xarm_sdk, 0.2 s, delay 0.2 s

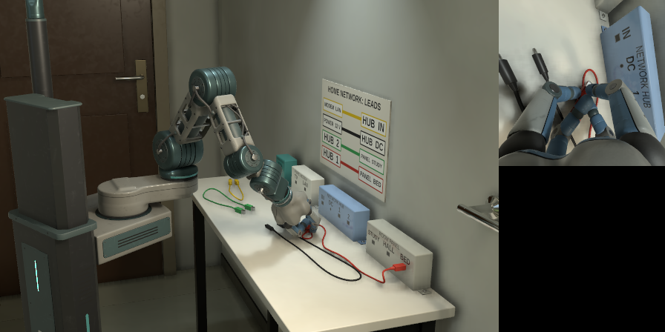R 388 -401 18, 69 -1 -73, 13 -98 13, 11, tips 0 -16 157, 22 0 158, 0 15 160, 12 0 137. Base. Camera -942 -1349 666, 72 63 -28, 66 -75 0
arm.set_servo_cartesian([388.3, -400.6, 18.4, 169.6, -42.4, 14.6])
arm.set_gripper_position(61)
arm.move_thumb(0.0, -15.6, 156.9)
arm.move_index(22.1, 0.0, 157.8)
arm.move_middle(0.0, 14.8, 159.8)
arm.move_ring(11.7, 0.0, 137.3)
base.move(0.0, 0.0, 0.0)

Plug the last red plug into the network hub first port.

arm.set_servo_cartesian([388.6, -400.5, 17.7, 169.6, -42.3, 14.6])
arm.set_gripper_position(0)
arm.move_thumb(0.0, -14.0, 157.2)
arm.move_index(22.0, 0.0, 157.8)
arm.move_middle(0.0, 4.4, 154.9)
arm.move_ring(11.7, 0.0, 137.5)
